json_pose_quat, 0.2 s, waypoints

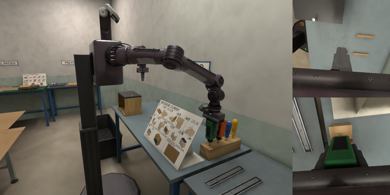R 512 -510 163, -2 0 -100, 1 100 0, 42. L 445 291 367, 0 0 -100, 100 0 0, 0. Base. Camera -156 -1054 556, 42 88 -24, 90 -43 0
{"right": {"position": [0.512, -0.510, 0.163], "rotation": [0.012, -0.006, -1.000, -0.002], "gripper": 0.042}, "left": {"position": [0.445, 0.291, 0.367], "rotation": [0.003, -0.708, -0.706, 0.000], "gripper": 0.000}, "base": [0.000, 0.000, 0.000]}

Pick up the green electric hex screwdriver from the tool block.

{"right": {"position": [0.514, -0.510, 0.183], "gripper": 0.032}, "left": {"rotation": [-0.003, -0.707, -0.708, 0.000]}}
